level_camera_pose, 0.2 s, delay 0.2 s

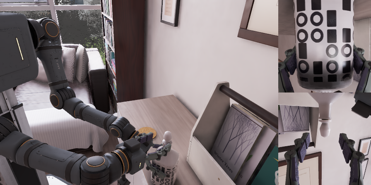R 60 420 452, 70 21 69, -70 0 71, 62. L 108 567 488, 79 46 -41, 47 0 89, 87. Camera 643, 0 47 88, 100 -1 0
R515605363570521569430500571062 L527642372579546459547500589087

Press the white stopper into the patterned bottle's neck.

R524607372570521569430500571052 L527642372579546459547500589073
